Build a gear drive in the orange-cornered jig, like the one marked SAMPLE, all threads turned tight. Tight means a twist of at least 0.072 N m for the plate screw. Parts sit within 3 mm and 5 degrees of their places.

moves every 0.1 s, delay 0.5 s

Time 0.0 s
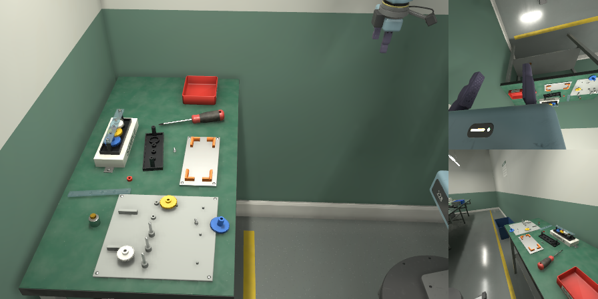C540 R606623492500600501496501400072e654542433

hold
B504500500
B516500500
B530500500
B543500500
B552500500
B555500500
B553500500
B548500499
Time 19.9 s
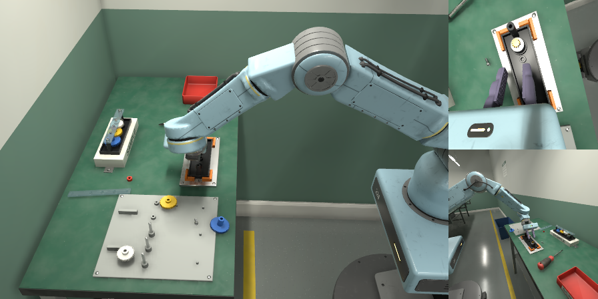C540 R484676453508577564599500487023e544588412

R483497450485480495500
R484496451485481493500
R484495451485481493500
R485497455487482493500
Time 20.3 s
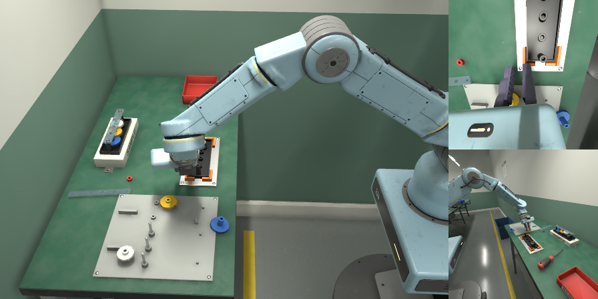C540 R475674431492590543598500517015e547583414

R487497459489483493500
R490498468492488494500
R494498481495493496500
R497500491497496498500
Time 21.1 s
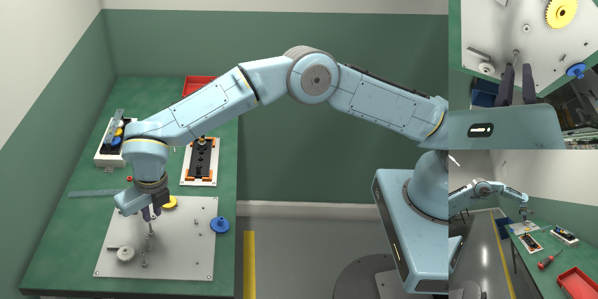C540 R462671391497600501575501567015e538599412

R497510504
R497516504501501499500
R498518503
R499515500
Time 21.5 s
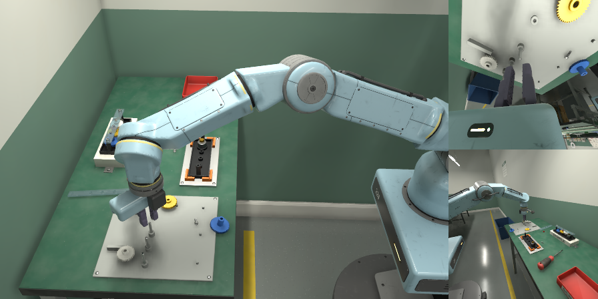C540 R462670390499600499573501568015e538600412

R499509500
hold
hold
R500500500500500500485
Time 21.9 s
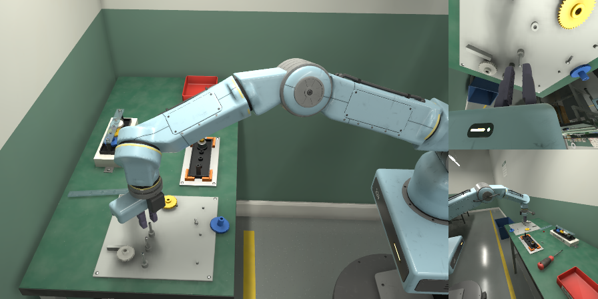C540 R461674391500600500574500568015e537603412

hold
hold
hold
hold
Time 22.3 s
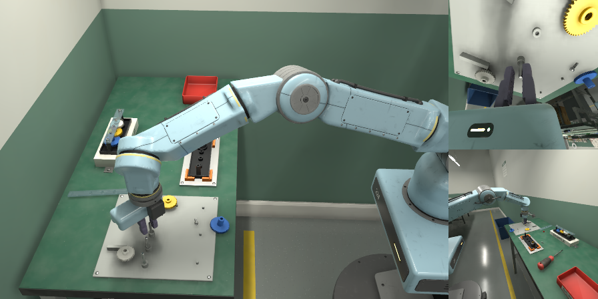C540 R460679391500600500574500568015e536606412

R501500501500500500500
hold
hold
R501495501
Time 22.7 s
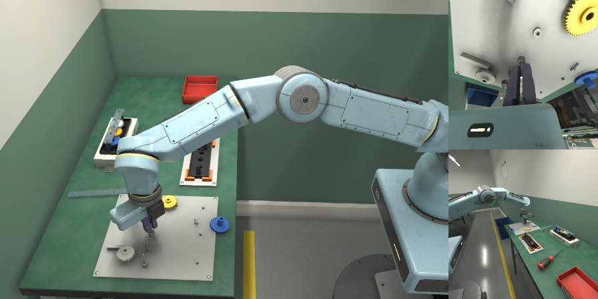C540 R460679391500600500574500568005e536606412

R501488501
R501479502
R502474504500501500500
R504475512500505500500
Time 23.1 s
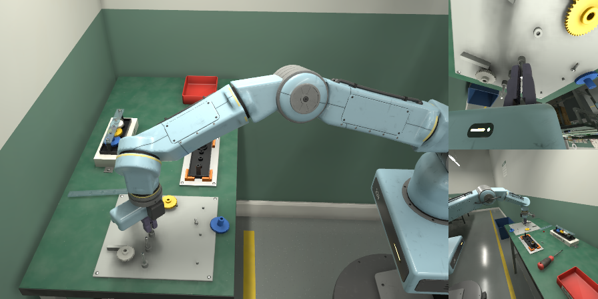C540 R460679391499600500574501568005e536606412

R508483522500510500500
R513493534500515500500
R516500543500519500500
R517504548500521499500
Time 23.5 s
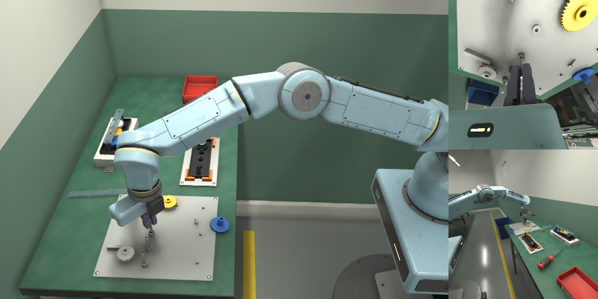C540 R460675391500600500574500568005e537604412

R517504548500521500500
R518505549500521500500
R519504550500521500500
R518505548500521500500
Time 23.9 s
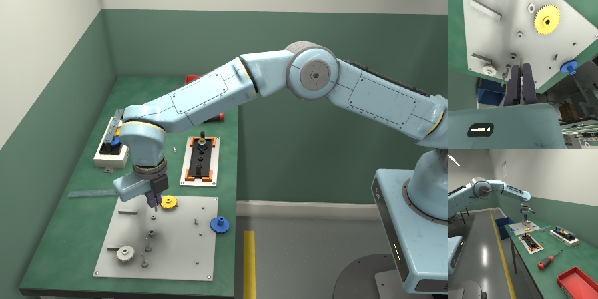C540 R464667400499600500582501557005e541594418

R518505549501522500500
R517504548501521500500
R517504547500520500500
R516505544500519500500
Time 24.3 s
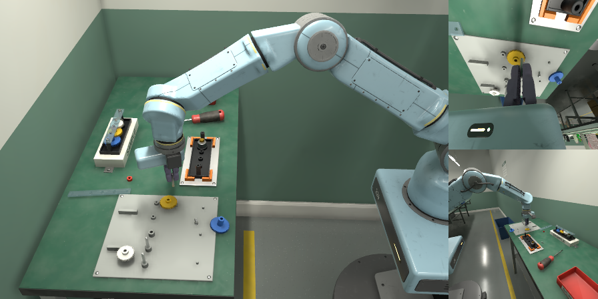C540 R472669422499600500596501527005e547586430

R513507536500516500500
R509507524500510499500
R505505514500505499500
R502503505500502500500
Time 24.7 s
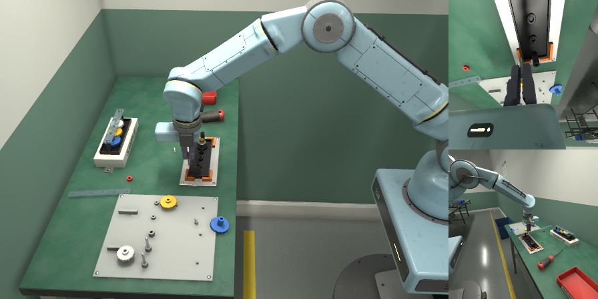C540 R480671443499600501600501495005e552582440

hold
hold
hold
hold
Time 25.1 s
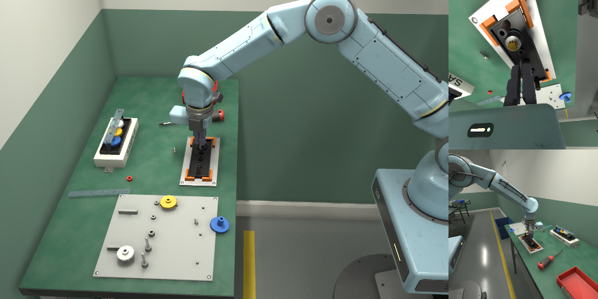C540 R486674459500600500596501472005e555581447

R499501499
R499502498
R499504499
R500506500
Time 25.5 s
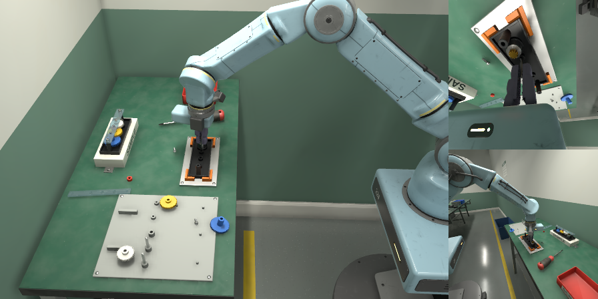C540 R486674460500600500595501470005e555581447

R500507500
R500508500
hold
R500501500
hold
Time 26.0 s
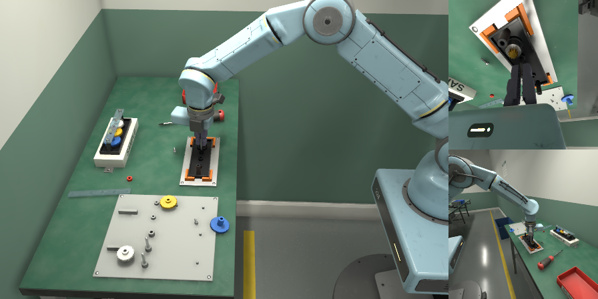C540 R486676460500600500596501470005e555582447

hold
R500501500500500500510
R500501500500500500508
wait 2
R500499500
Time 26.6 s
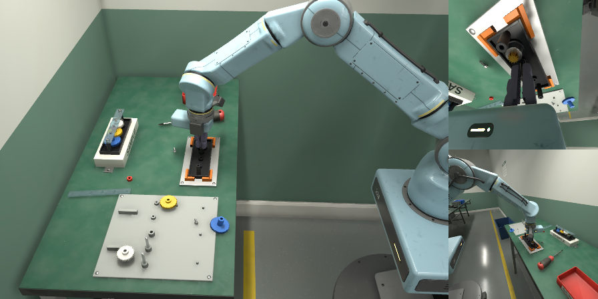C540 R486678460499600500596501470005e554583448

R501499500
hold
hold
hold
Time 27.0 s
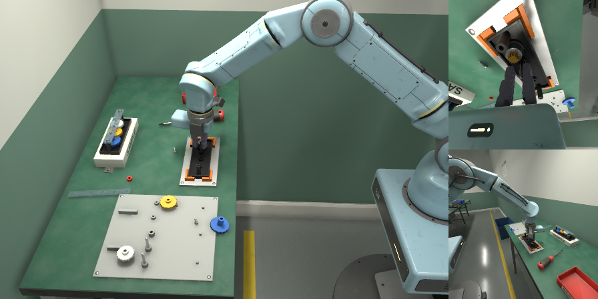C540 R486678459499600500596501470014e554583448

R500495499
R500489498500499500500
R498485492500497500500
R495485484500494500500
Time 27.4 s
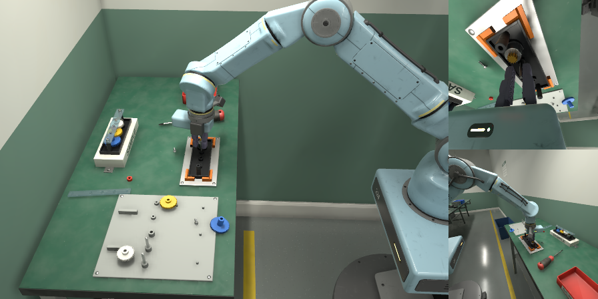C540 R486678459499600500596501470014e554583448

R491489471500489500500
R488494461500485500500
R486498453500483500500
R485500451500482500500
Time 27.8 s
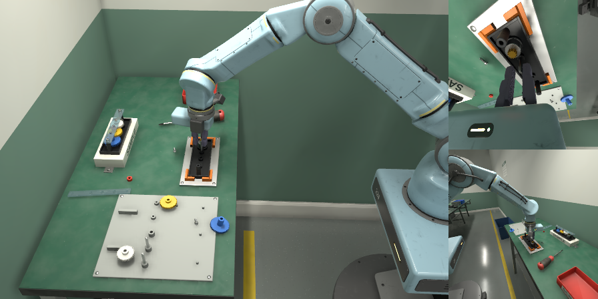C540 R486675459499600500596501471014e555582447

R485500451500481500500
R485500450500481500500
R485500452500482500500
R484501450500482500500
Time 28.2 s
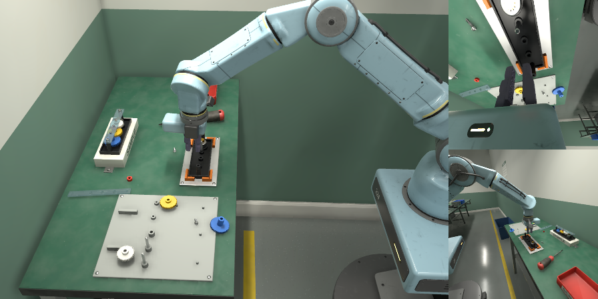C540 R482670445499600500599501489014e554580442

R485500451500482500500
R485500452500481500500
R485500452500481500500
R485501452499482500500
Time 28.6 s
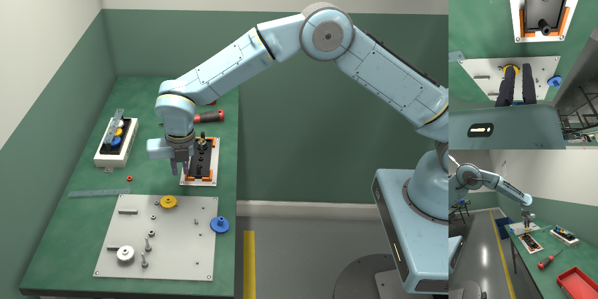C540 R475670423499600500598501518014e549583432

R486501454499483500500
R488501461500485500500
R491501471500489501500
R495501482500494501500
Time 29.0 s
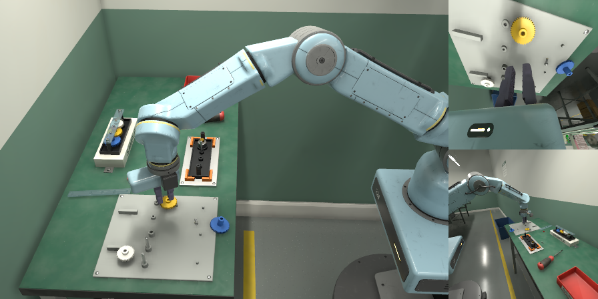C540 R468670402500600501589500545014e543590421

R498501492500497500500
R499501498
hold
hold
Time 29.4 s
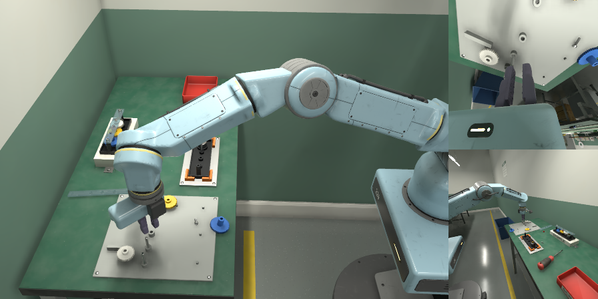C540 R462671383500600500576500565014e538600408

R499504502
R497509504
R496515503
R497517502
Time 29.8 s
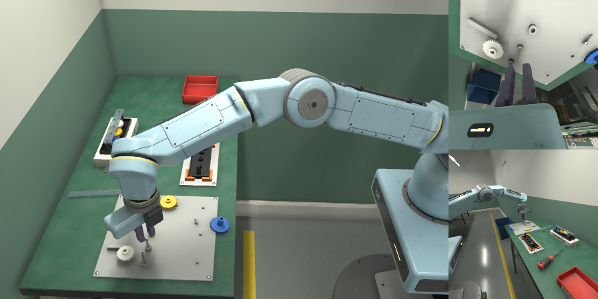C540 R461671380500600500573500568014e537604405

R499514500
R499508500
R499504499
R500502500
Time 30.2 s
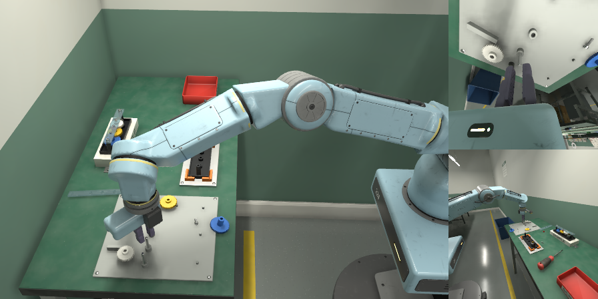C540 R460674381500600500573500568014e537605405

hold
R500499500499501500486
hold
R500500500500500500500
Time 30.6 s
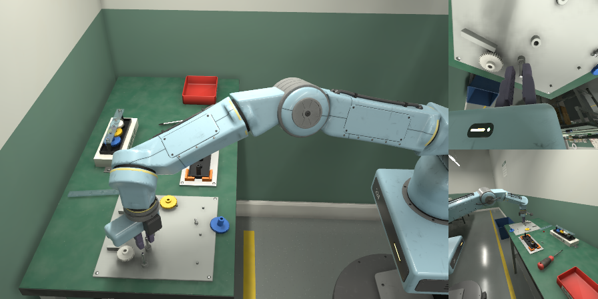C540 R460679381500600500573500568014e535609405

hold
hold
hold
R500495500
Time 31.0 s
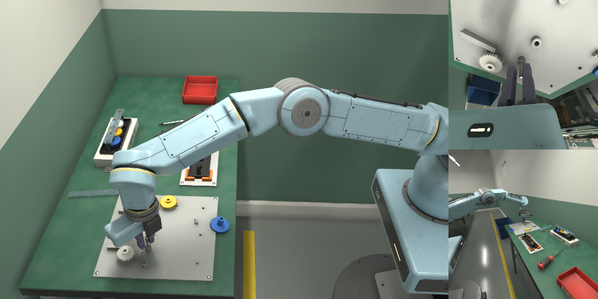C540 R460679381499600499574501568005e535609405

R500489501
R501479502500501501500
R502474504500504500500
R505475513500512500500
R508484524500522500500
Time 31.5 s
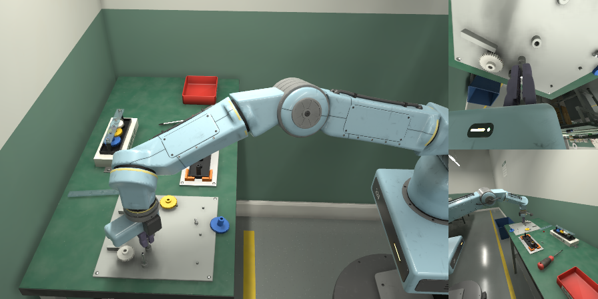C540 R460679381499600500574501568005e535609405

R512493537500534500500
R515500544500542499500
R517504548500546499500
R518504549500547500500e512478526
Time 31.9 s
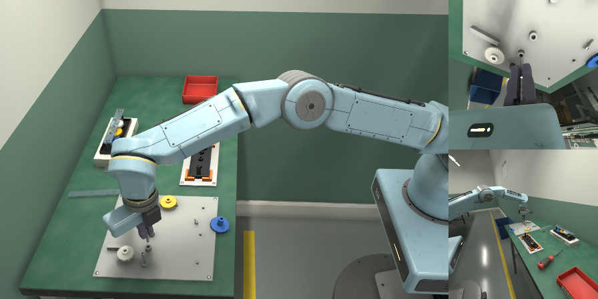C540 R460671382499600500575501566005e537604405

R517504548500547500500
R517505551500548500500
R517505550500548499500
R517504549500547499500
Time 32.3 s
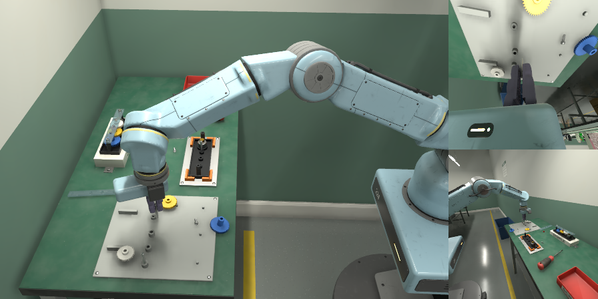C540 R465667396499600500597501524005e541593414

R517504549500547500500
R518504550500547500500
R516506544500542499500
R513507538500536499500
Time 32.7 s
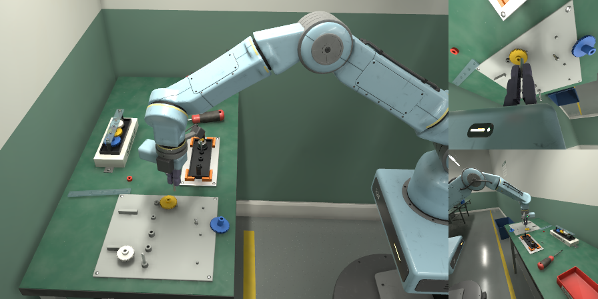C540 R473669418498600500588501453005e547584424

R508506525500524500500
R504505514501513500500
R502503505501505500500
hold
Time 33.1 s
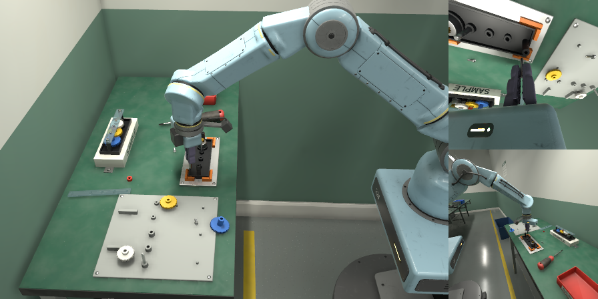C540 R482672442499600500528500404005e552579432

R500499500500500500500
R500500500
hold
R500501500
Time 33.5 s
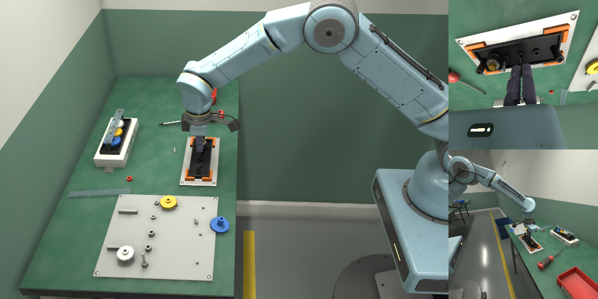C540 R485674452499600500497500400005e552579434

R500502500
R500504500
R500506500
R500507500
R500508500
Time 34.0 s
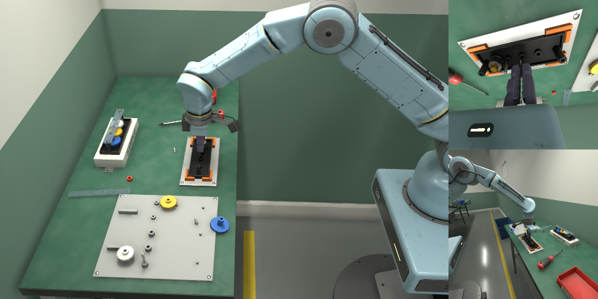C540 R485674452499600500496500400005e552580434

hold
R500501500
hold
hold
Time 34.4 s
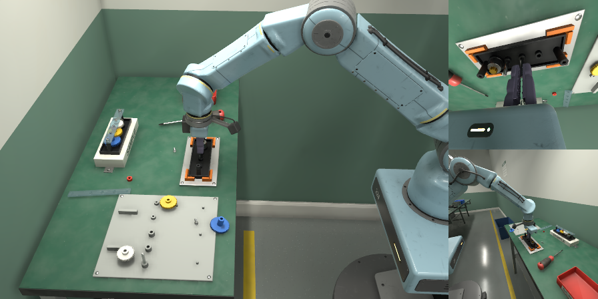C540 R485676452499600500496500400005e551580434

R500501500500500500510
R500501500500500500508
hold
hold
R500499499
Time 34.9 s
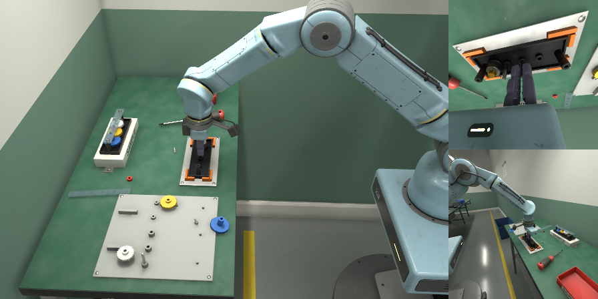C540 R485677452499600500496500400005e551581434

hold
R500499499
hold
hold
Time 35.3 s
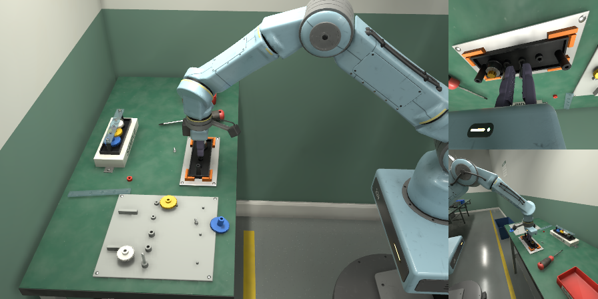C540 R485678452499600500496500400014e551581434

hold
hold
R500495500
R499489499500499500500
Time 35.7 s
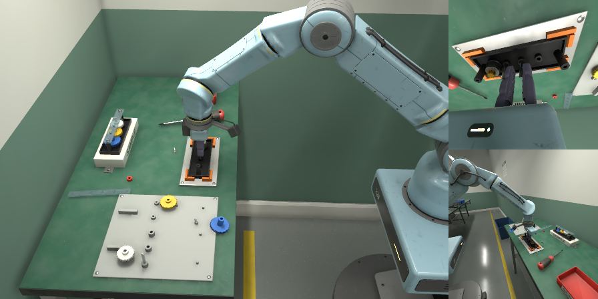C540 R485677452499600500496500400014e551581434

R498482494500495500500
R497479488500489499500
R494484475500478499500
R490492463500466498500
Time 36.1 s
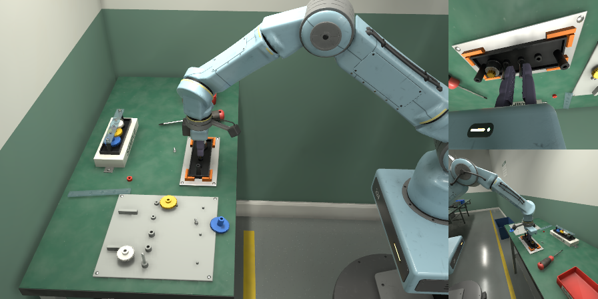C540 R485677452499600500496500400014e551581434

R487498454501458498500
R486501450501455498500
R487502450502454498500
R486502450502453499500
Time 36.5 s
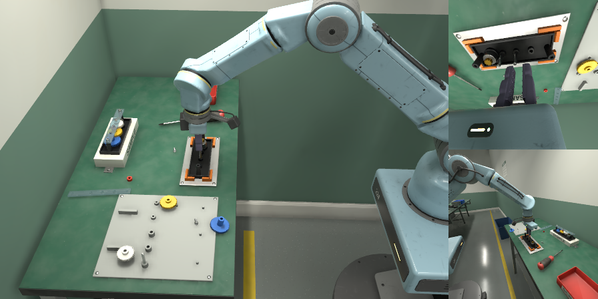C540 R484670448500600501509501400014e553578433

R486502449502453499500
R486502450502453499500
R485502448502452500500
R485502448503452500500
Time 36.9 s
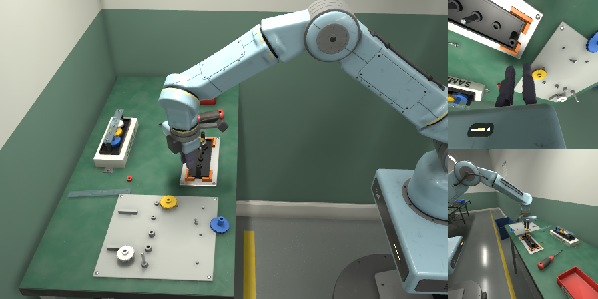C540 R478669428502600503567500425014e550580427

R485502450503454501500
R485502448502453501500
R485502451502455502500
R487502457501460502500
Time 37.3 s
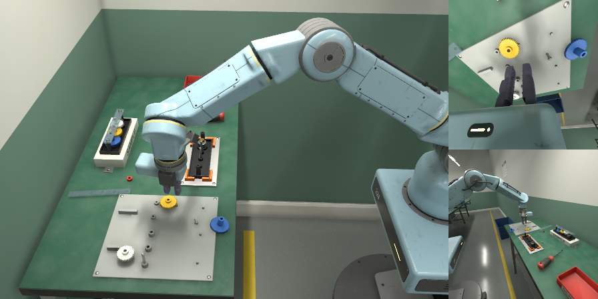C540 R472669405500600508599501489014e546586418

R490501467501470501500
R494501479501480501500
R497500490500490501500
R499500498
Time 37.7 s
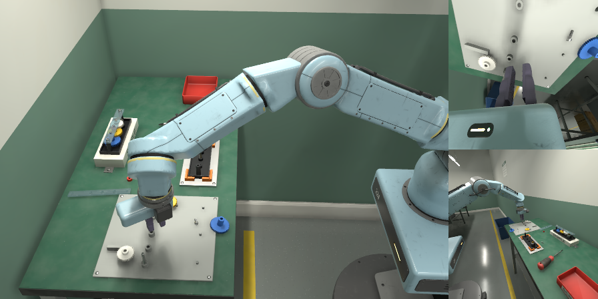C540 R465670383493599510583500556014e542593406

hold
hold
R498504502
R496509503
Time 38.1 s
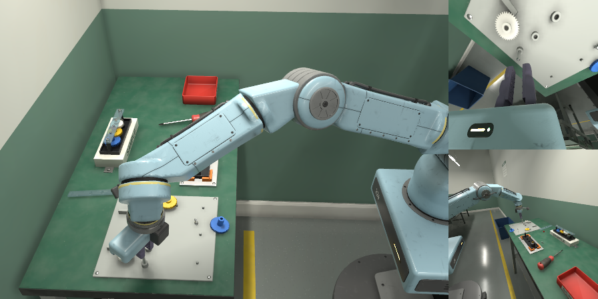C540 R461671370487599508553500585014e539600399

R495515503
R495517502
R497514501
R499508500
hold
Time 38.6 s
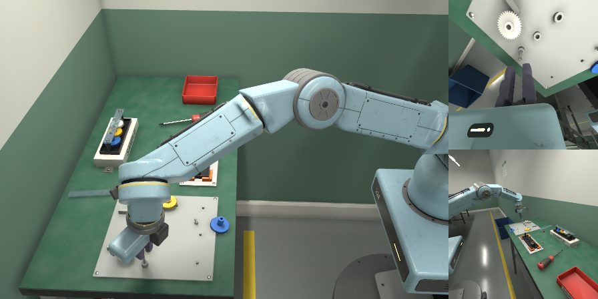C540 R461671370487599507553501585014e539601399

R499501500
R500500500500500500486
hold
R500500500
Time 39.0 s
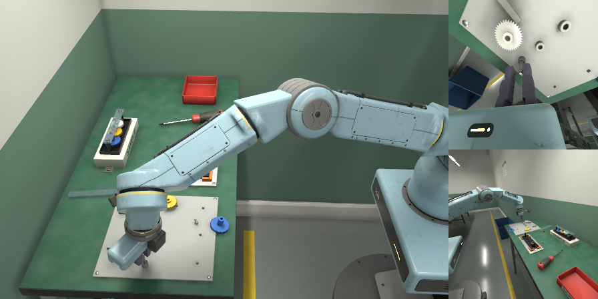C540 R459678371487599507553500585014e537606399

hold
hold
hold
hold
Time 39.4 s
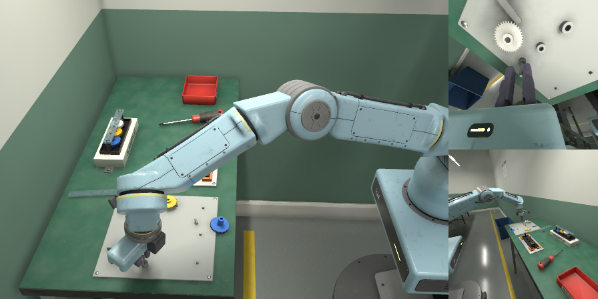C540 R459679371487599507553500585013e537606399

hold
R500495500
R500488500
R500477501
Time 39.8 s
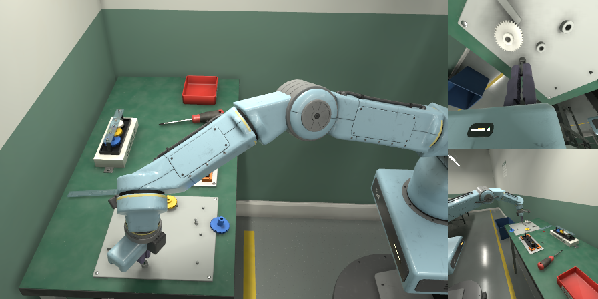C540 R459679371487599507553501585004e537606399

R501471503500502500500
R504472511500510500500
R507479522500520499500
R512489536500532499500
R516496547500542500500
R518500552500547500500
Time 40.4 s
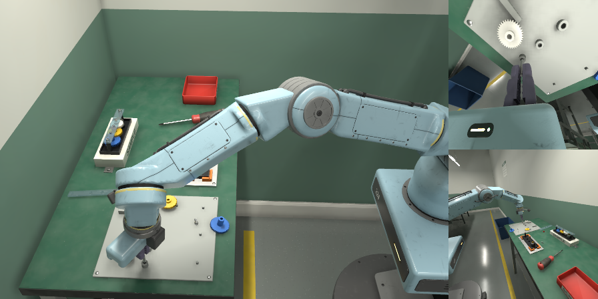C540 R459673371487599507553500585004e538604399

R519500552500548499500
R519501552500548499500
R518501552500548500500
R518501551500548500500
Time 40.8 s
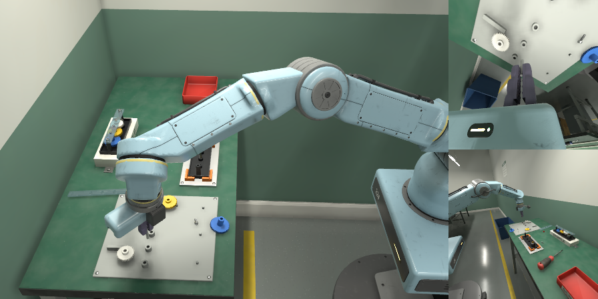C540 R463664383491599511581500559004e542592405

R518501552501548499500
R518501551501547499500
R518501550500547500500
R517503547500544500500
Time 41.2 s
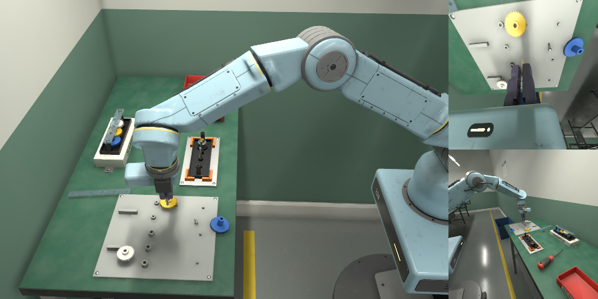C540 R471664403500599513600501499004e545586412

R514508541500538499500
R509514527500526499500
R505518514500514500500
R502518506
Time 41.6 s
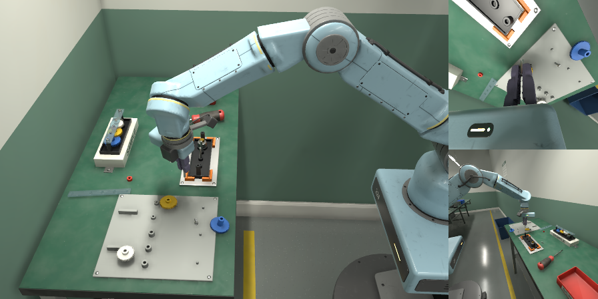C540 R479665426509599510574501433004e548582421

R500512502500501500500
R500506500
hold
hold
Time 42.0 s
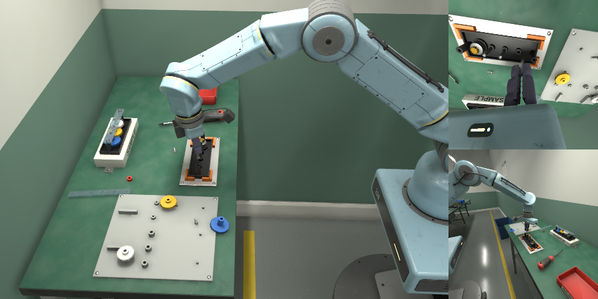C540 R485668443513599504527500404004e550581429

hold
R499501500
R499502500
R499504500
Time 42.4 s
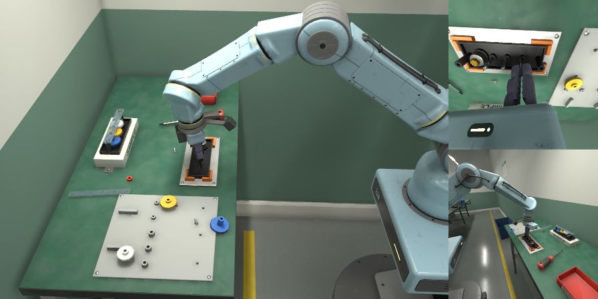C540 R485674445513599503522500402004e548584430

R500506500
R500507500
R500507500
R500504500
hold
